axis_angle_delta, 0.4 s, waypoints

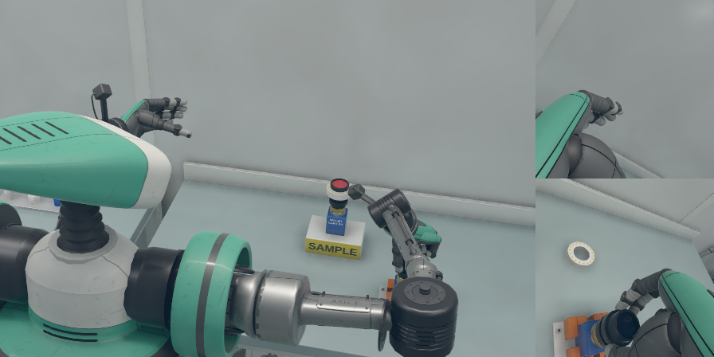R 450 -496 116, 0 0 -100, 79 -61 0, 36, tips 15 20 125, 23 72 126, 6 71 125, -10 41 61, -21 40 55. L 482 -13 374, 38 -90 -20, -92 -38 -1, 96, tips 15 12 123, 21 -106 124, 4 -106 125, -13 -107 122, -28 -104 102. Base. Camera -754 -450 1126, 81 17 -57, 21 -98 1

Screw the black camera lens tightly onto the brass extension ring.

right position: 0.2 0.2 -0.2; rotation: -0.01 -0.01 -1.00 47.8; gripper: 2.1; thumb: 0.1 0.2 -0.1; index: 0.0 -0.2 -0.1; middle: 0.1 0.0 0.0; ring: 0.0 0.0 0.2; little: 0.0 0.0 0.2
left position: 0.0 0.0 0.0; rotation: -0.26 0.31 0.91 0.1
base: 0.0 0.0 0.0
